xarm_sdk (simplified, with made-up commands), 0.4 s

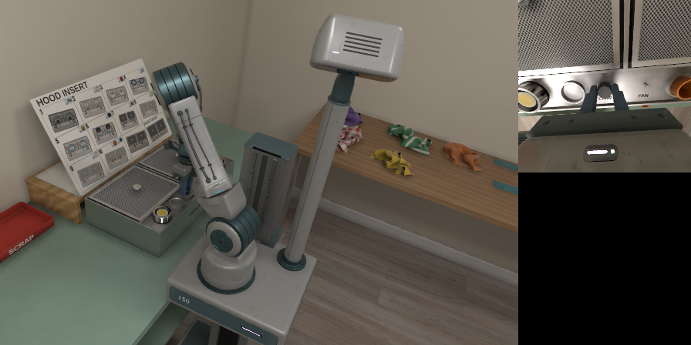R -215 -297 968, 1 0 -100, -100 2 -1, 27. Base. Camera 772 245 1834, -80 -23 -56, -38 91 16
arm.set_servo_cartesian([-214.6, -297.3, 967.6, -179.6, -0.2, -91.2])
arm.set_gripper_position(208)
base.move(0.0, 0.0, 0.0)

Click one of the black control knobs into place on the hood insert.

arm.set_servo_cartesian([-214.3, -297.4, 962.5, -180.0, -0.3, -91.1])
arm.set_gripper_position(131)
